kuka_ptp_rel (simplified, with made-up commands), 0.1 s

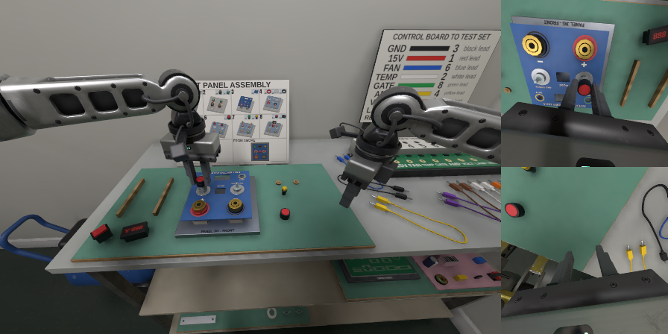R joints 91 61 -82 115 -86 98 14, 394 -255 79, 0 0 -100, 65 -76 0, 42. L joints 105 31 -97 97 -78 89 -124, 448 108 98, 0 0 -100, 16 99 0, 25. Torso joints 329. Base. Camera 127 -4 377, 80 -4 -60, -4 -100 0

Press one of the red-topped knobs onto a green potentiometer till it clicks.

R: PTP_REL {A1 0.01, A2 0.04, A3 0.01, A4 0.06, A5 0.01, A6 0.00, A7 0.02}
L: PTP_REL {A1 -0.23, A2 -0.01, A3 -0.12, A4 0.14, A5 -0.24, A6 -0.24, A7 0.12}
L: GRIP(15.7)
